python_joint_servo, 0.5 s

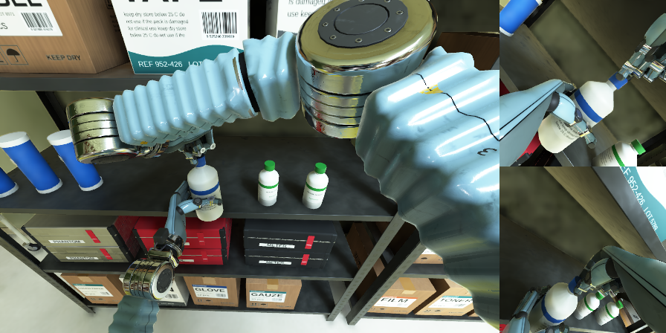R joints 119 8 -90 84 -118 97 -66, 521 178 218, 16 -8 -98, 95 -25 17, 1, tips 17 70 128, 16 111 127, 6 65 81, -10 63 59, -22 62 52. L joints -8 7 -1 121 20 -20 78, 524 164 96, 58 -82 -1, -82 -58 0, 82, tips 16 -38 127, 24 -136 128, 6 -136 128, -12 -137 123, -28 -138 106. Torso joints 435. Camera 122 9 493, 80 8 -60, 10 -99 0
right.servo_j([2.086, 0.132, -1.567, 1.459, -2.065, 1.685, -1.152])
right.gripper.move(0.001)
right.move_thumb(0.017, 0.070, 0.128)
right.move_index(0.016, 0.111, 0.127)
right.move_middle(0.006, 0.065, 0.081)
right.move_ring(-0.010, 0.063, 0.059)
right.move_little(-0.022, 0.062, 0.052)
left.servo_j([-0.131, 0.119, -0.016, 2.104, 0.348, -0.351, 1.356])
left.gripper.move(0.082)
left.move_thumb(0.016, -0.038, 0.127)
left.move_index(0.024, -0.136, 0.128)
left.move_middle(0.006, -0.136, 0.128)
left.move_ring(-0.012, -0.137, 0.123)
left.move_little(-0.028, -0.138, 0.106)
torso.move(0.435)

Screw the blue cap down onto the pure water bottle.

right.servo_j([2.086, 0.130, -1.569, 1.461, -2.066, 1.688, -1.147])
right.gripper.move(0.009)
right.move_thumb(0.013, 0.066, 0.129)
right.move_index(0.020, 0.115, 0.127)
right.move_middle(0.006, 0.067, 0.087)
right.move_ring(-0.009, 0.062, 0.063)
right.move_little(-0.021, 0.061, 0.055)
left.servo_j([-0.133, 0.111, -0.013, 2.109, 0.341, -0.352, 1.355])
left.gripper.move(0.067)
left.move_thumb(0.016, -0.046, 0.128)
left.move_index(0.025, -0.126, 0.128)
left.move_middle(0.006, -0.132, 0.128)
left.move_ring(-0.012, -0.135, 0.124)
left.move_little(-0.028, -0.136, 0.107)
